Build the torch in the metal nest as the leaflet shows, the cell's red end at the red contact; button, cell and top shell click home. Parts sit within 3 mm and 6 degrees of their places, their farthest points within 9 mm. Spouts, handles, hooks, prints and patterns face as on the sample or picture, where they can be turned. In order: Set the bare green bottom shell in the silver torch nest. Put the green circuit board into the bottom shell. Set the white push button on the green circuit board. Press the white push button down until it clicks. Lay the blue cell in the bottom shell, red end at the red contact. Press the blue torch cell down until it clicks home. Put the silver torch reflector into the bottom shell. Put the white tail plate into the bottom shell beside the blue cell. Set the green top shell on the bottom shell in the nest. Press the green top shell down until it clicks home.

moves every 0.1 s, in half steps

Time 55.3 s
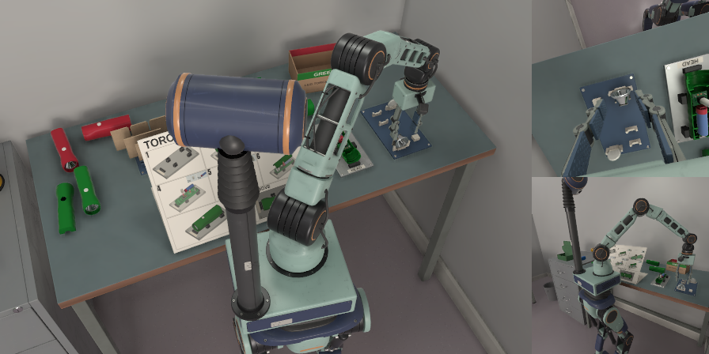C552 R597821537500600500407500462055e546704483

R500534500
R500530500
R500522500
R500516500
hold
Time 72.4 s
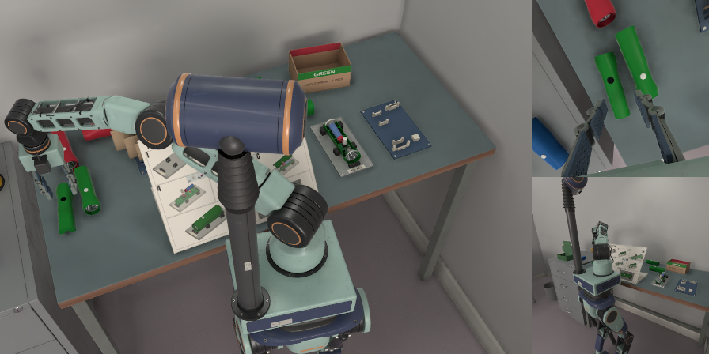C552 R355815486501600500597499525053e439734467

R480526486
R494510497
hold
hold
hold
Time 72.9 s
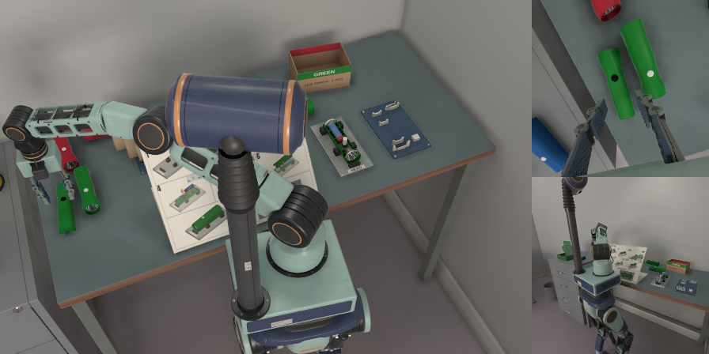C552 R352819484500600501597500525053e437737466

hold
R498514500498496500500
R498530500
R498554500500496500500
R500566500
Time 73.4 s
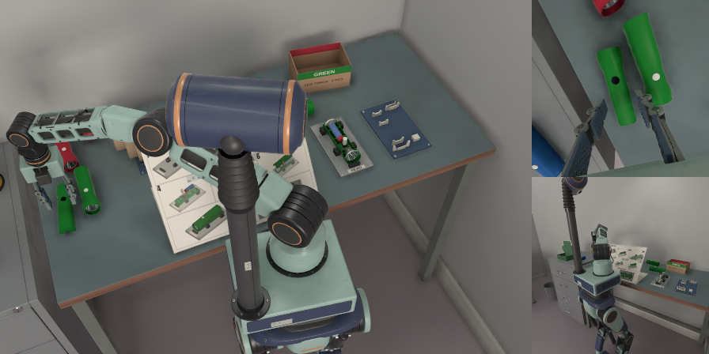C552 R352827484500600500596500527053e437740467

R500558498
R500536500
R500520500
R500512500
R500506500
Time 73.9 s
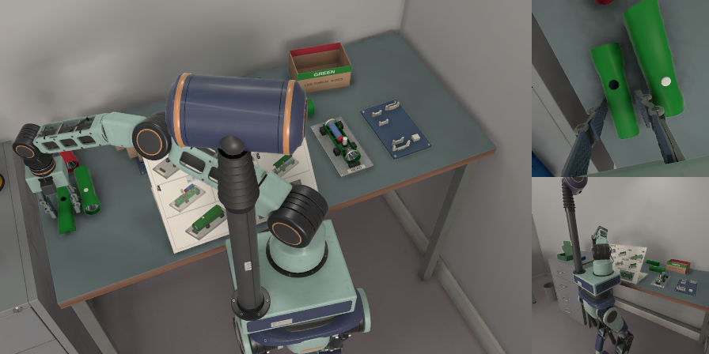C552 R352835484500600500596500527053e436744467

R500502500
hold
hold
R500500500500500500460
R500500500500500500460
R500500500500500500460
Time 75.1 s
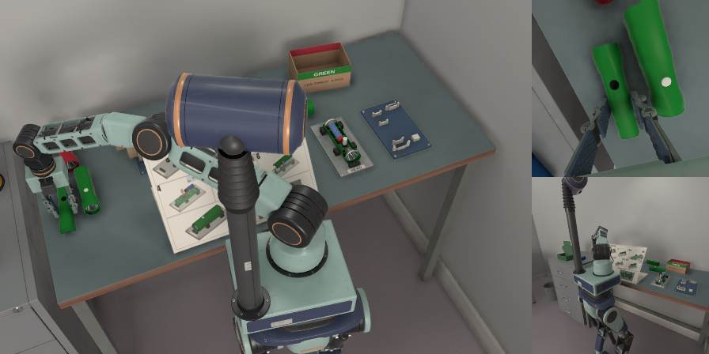C552 R352835484500600500596500527038e436744467

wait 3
R500490500
R500476500
R500450500
R502426502
R513404508
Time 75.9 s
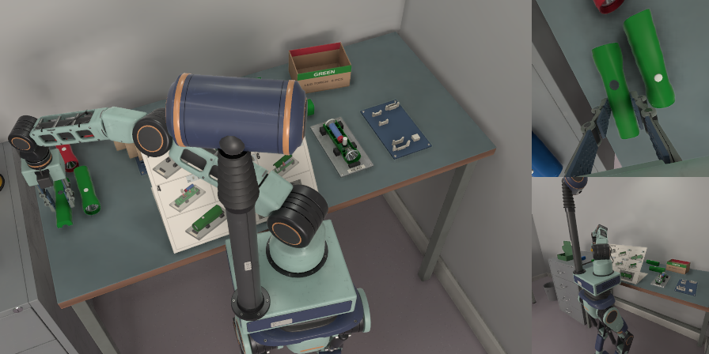C552 R352825484500600500596500527038e437739467

R524396515500502500500
R537410522500506500500
R546430530500510498500
R564434542500520498500
R579434551498530498500
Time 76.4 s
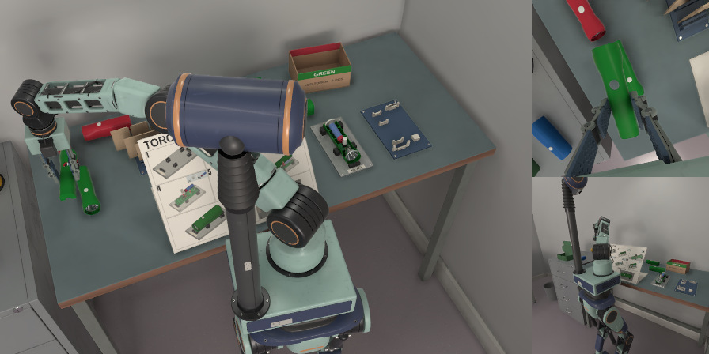C552 R363802491500600501598500519038e448722470

R590436557498536500500
R594440561500542498500
R596444560500546498500
R596446558500550498500
R600448560500554498500
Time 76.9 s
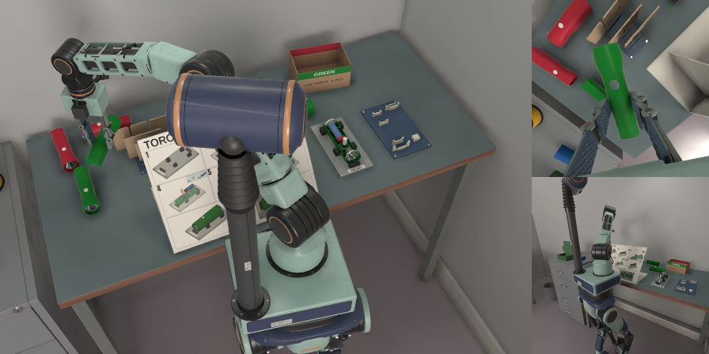C552 R389786507499600500598501479038e469703472

R603448562500558498500
R602452558498558498500
R606454557498562498500
R608456555500564498500
R607458553500566498500
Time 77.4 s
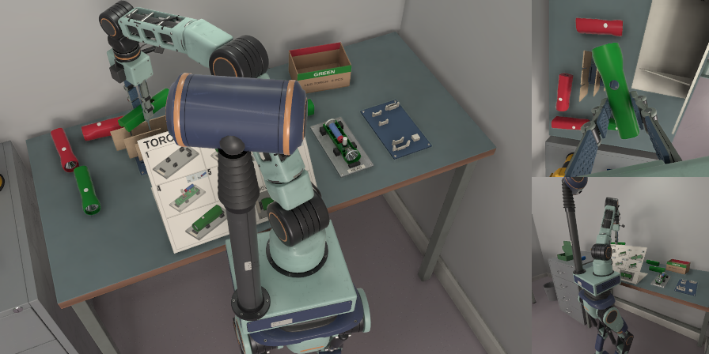C552 R417773523499600500570501429038e486693468

R609460551500566498500
R609462549500566498500
R615462546500570498500
R616466542500568498500
R616470540500566500500
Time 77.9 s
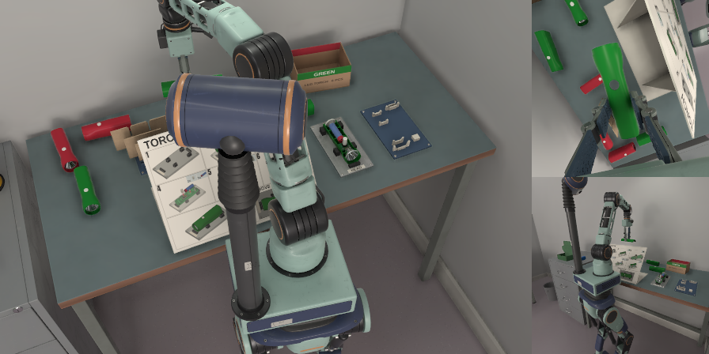C552 R445764534500600500520500402038e497687462

R618470538500566500500
R619474533500566498500
R621478529500564498500
R622482527500560498500
R624486525498556500500
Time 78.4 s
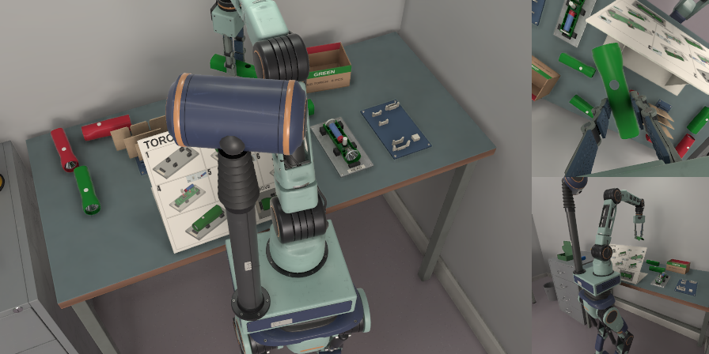C552 R480756544500600500454500411038e506684459

R626490524500556500500
R624496523500552498500
R625506518500548498500
R623518515500544498500
R622538509500542498500
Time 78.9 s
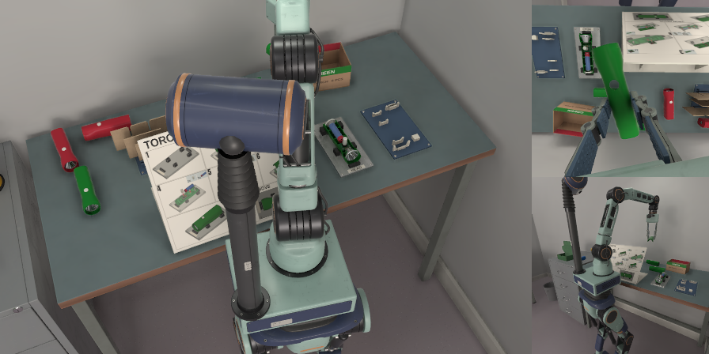C552 R511756548499600500421500439038e512685461

R609554504500536500500
R591566499500526500500
R574572495502518498500
R563584490502510498500
R561596486
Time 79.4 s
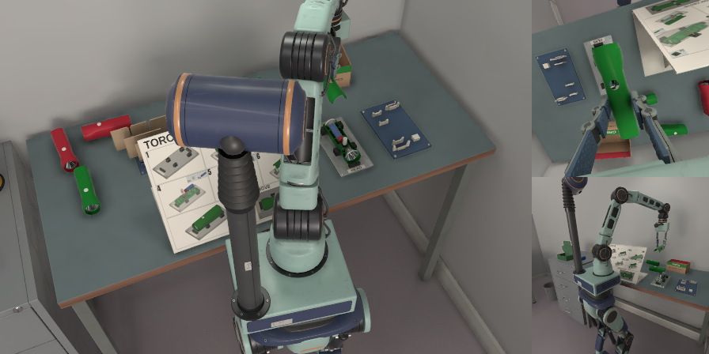C552 R537772548499600500408500462038e517686464

R559608485
R548608484
R534594486
R523574489
R512544497
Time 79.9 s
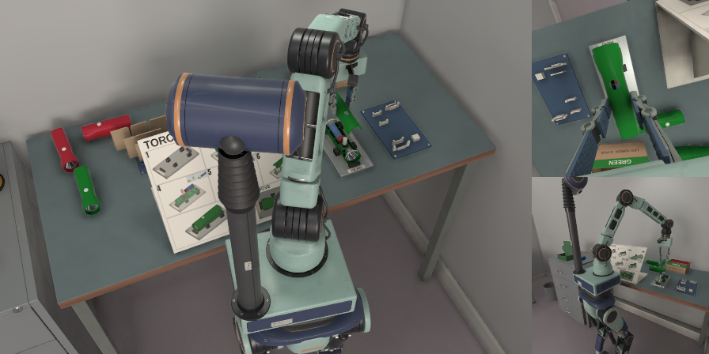C552 R550800544500600500407500462038e522690471

R504524498
hold
hold
hold
hold
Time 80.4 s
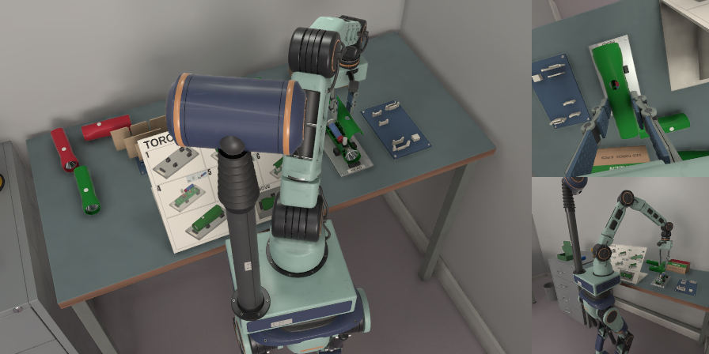C552 R551803544500600500407500462038e522690472

R500514500
R500528500
R500542500
R500544500
R500534500
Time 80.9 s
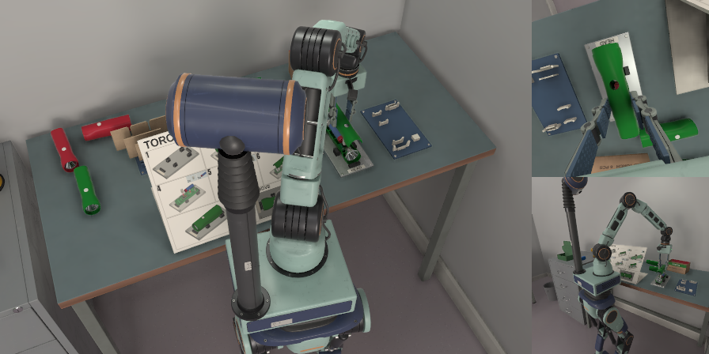C552 R551812544500600500407500462038e523693476

R500520500
R500510500
R500508500
hold
hold
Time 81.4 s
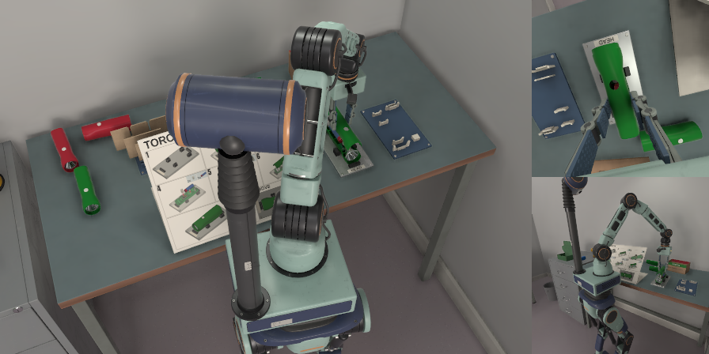C552 R551815544500600500407500462038e523694477

hold
R502514500
R502528500
R500542500
R500544502
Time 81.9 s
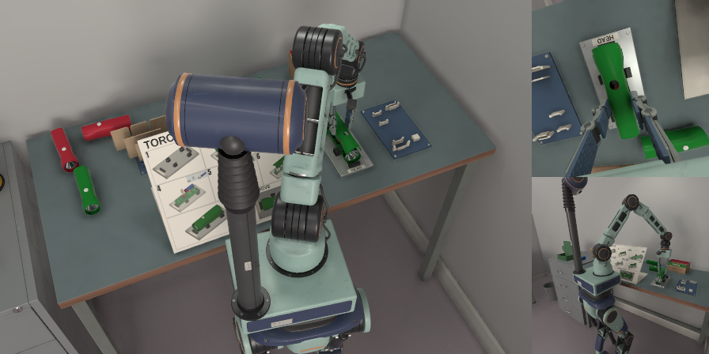C552 R551821544500600500407500462038e524695480

R500536500
R500520500
R500512498
R500508500
R500506500
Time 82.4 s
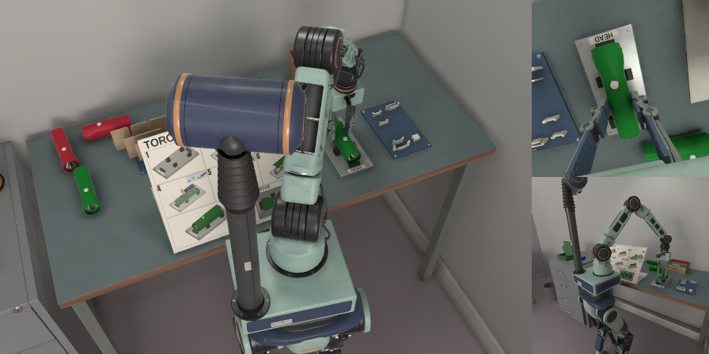C552 R551826544500600500407500462041e525698483

hold
hold
R500506500500500500510
R500506500500500500509
hold
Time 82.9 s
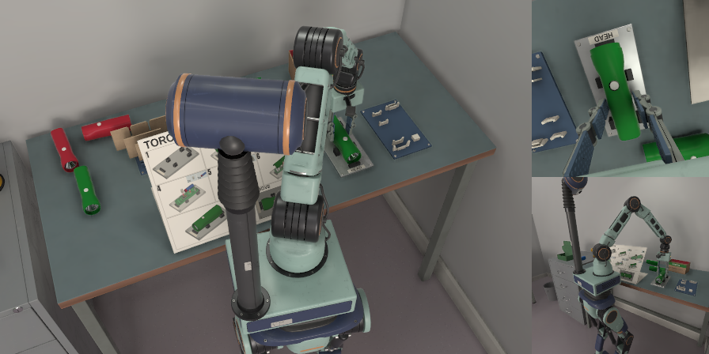C552 R551827544500600500407500462050e525698483

hold
R500490500
R500480500
R500472500
R500470500
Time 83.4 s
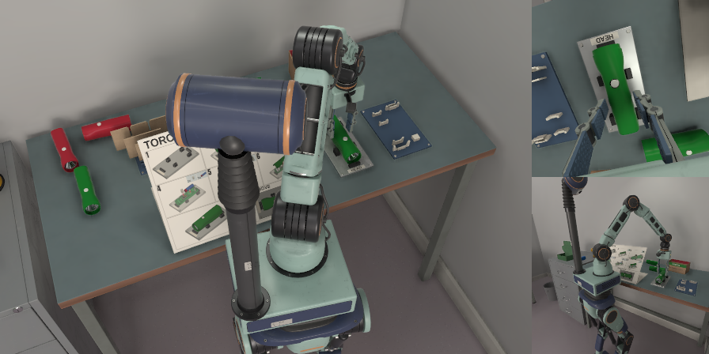C552 R551823544500600500407500462050e524696481

R500478500
R500490500
hold
hold
R500500500500500500460
R500500500500500500460
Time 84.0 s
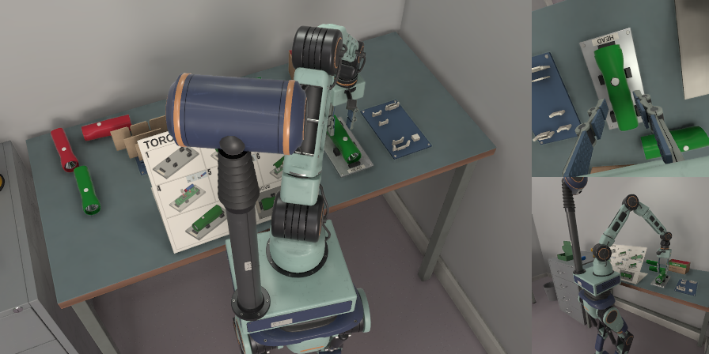C552 R551820544500600500407500462050e524695480

R500500500500500500460
R500500500500500500464
hold
hold
hold
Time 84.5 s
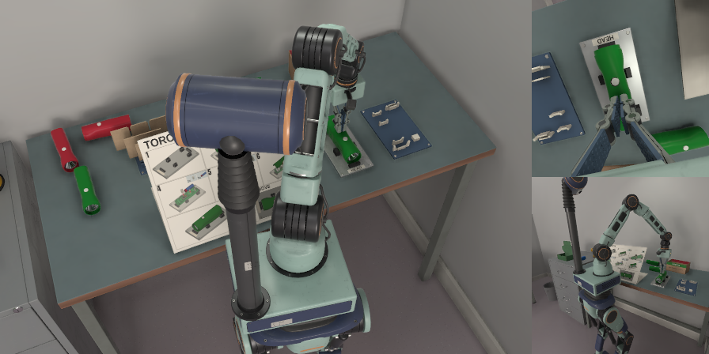C552 R551820544500600500407500462003e524695480

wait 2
R500502500
hold
R500502500
R500504500
R500510500
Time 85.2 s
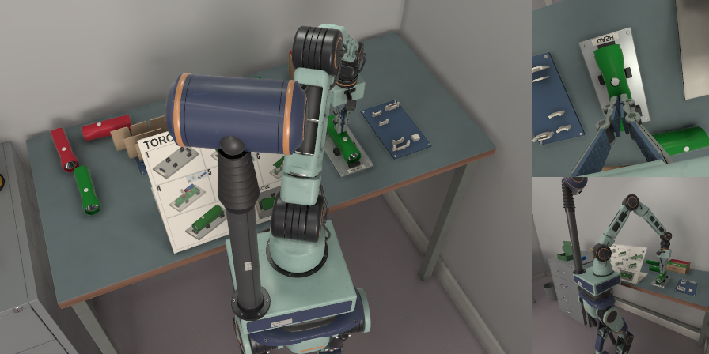C552 R551821544500600500407500462003e524696480

R500514500
R500516500
R500522500
R500528500498500500497
R502530500
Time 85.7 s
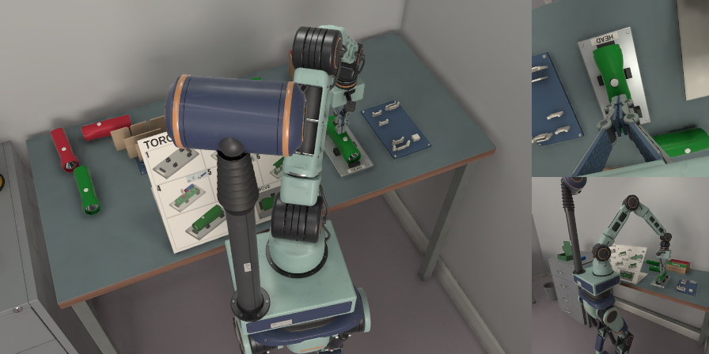C552 R551822544500600500407500462000e524696481

hold
hold
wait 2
R502518500500500502506
R502506500
R502496500500500500500
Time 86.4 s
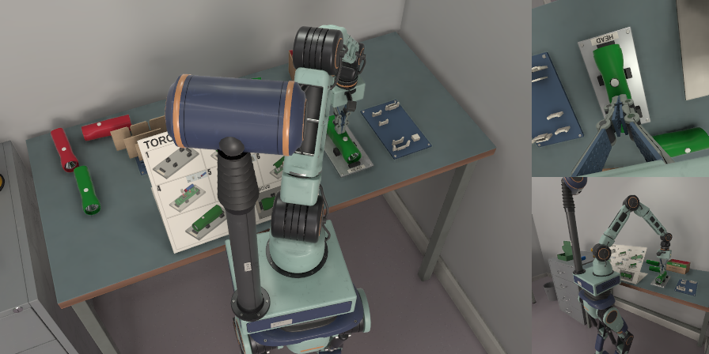C552 R551822544500600500407500462006e524696481

R500490498
R498490498500500500495
R500494500500500500497
hold
hold
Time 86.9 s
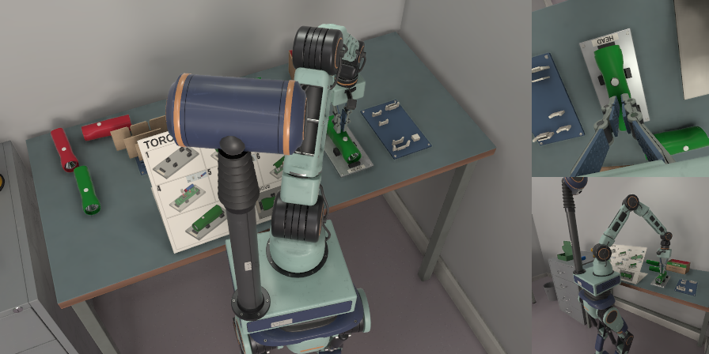C552 R551820543500600500407500462007e524696480

hold
hold
R500486500500500500540
R500468500500500500540
R500440500502500500540
R501418494500500500535
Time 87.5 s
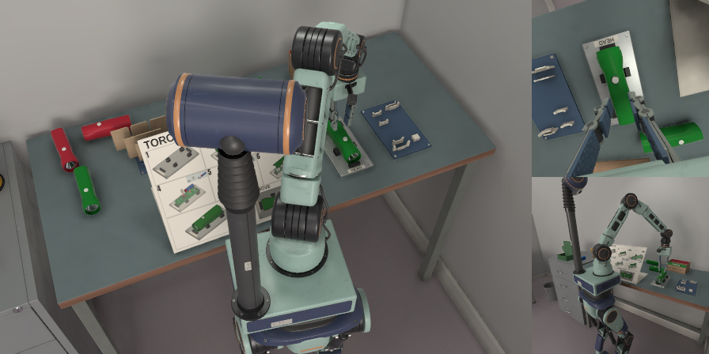C552 R551815543500600500407500462032e523693476

R507400475
R512398452
R514414436
R516436432
R514458448
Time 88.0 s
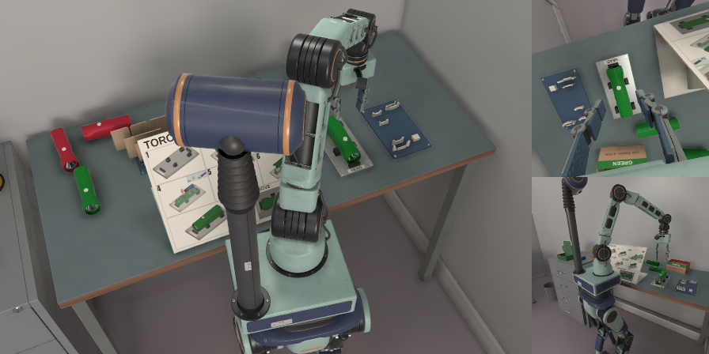C552 R554789531500600500407500462060e521684457

R508478469
R502492486
hold
hold
hold
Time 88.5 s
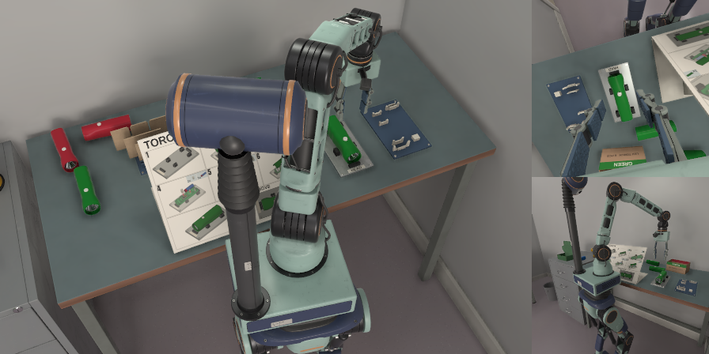C552 R554786526500600500407500463060e520682453

hold
hold
hold
hold
hold
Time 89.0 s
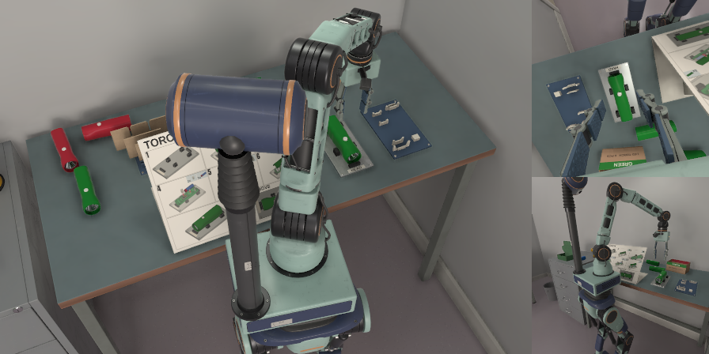C552 R554786526500600500407499463060e520682453

hold
hold
hold
hold
hold
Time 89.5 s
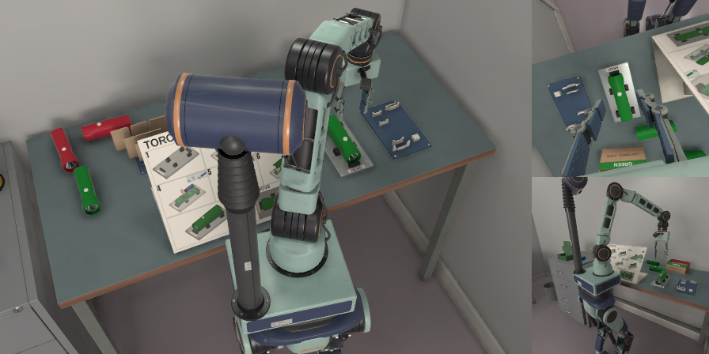C552 R554786526500600500407499463060e520682453

done
